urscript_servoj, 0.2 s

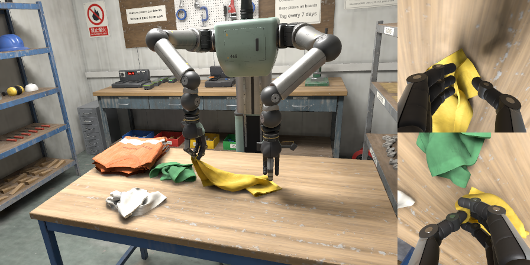R joints 99 19 -129 88 -54 10 15, 562 -139 935, 0 0 -100, -81 59 0, 1, tips 0 -3 142, 23 0 143, 0 15 149, -23 0 144. L joints 86 25 -119 82 -59 1 -27, 559 170 874, 1 0 -100, 100 8 0, 27, tips 0 23 145, 23 -22 147, 0 -22 147, -23 -22 146. Torso joints 851. Base. Camera 1663 291 1449, -89 -33 -33, -32 94 -8
servoj([1.7340, 0.3379, -2.2439, 1.5338, -0.9506, 0.1700, 0.2537]) # right
rq_move(254) # right
set_thumb([0.000, -0.003, 0.142]) # right
set_index([0.023, 0.000, 0.143]) # right
set_middle([0.000, 0.015, 0.149]) # right
set_ring([-0.023, 0.000, 0.144]) # right
servoj([1.5097, 0.4335, -2.0817, 1.4269, -1.0230, 0.0125, -0.4770]) # left
rq_move(200) # left
set_thumb([0.000, 0.023, 0.145]) # left
set_index([0.023, -0.022, 0.147]) # left
set_middle([0.000, -0.022, 0.147]) # left
set_ring([-0.023, -0.022, 0.146]) # left
set_torso([0.851])
set_base([0.000, 0.000, 0.0000])

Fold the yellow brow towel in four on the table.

rq_move(255) # right
set_thumb([0.000, 0.006, 0.137]) # right
set_middle([0.000, -0.002, 0.142]) # right
set_ring([-0.023, 0.000, 0.143]) # right
servoj([1.5061, 0.4299, -2.0829, 1.4182, -1.0204, 0.0137, -0.4805]) # left
rq_move(188) # left
set_thumb([0.000, 0.027, 0.145]) # left
set_index([0.023, -0.025, 0.147]) # left
set_middle([0.000, -0.026, 0.147]) # left
set_ring([-0.023, -0.025, 0.146]) # left
set_base([0.000, 0.000, 0.0003])
